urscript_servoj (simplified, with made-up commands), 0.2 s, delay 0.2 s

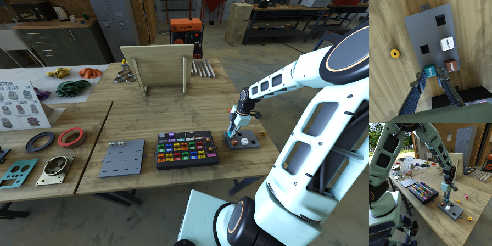R joints 17 35 24 110 -22 39 -93, 489 21 46, 0 0 -100, -92 -40 0, 27. Torso joints 375. Base. Camera -7 159 657, 61 20 -77, 31 -95 0
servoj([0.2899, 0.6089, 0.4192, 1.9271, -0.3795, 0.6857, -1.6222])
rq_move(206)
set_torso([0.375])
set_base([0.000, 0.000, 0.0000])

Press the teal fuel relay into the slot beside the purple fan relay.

servoj([0.2995, 0.5652, 0.4419, 1.9283, -0.3550, 0.7266, -1.6314])
rq_move(254)
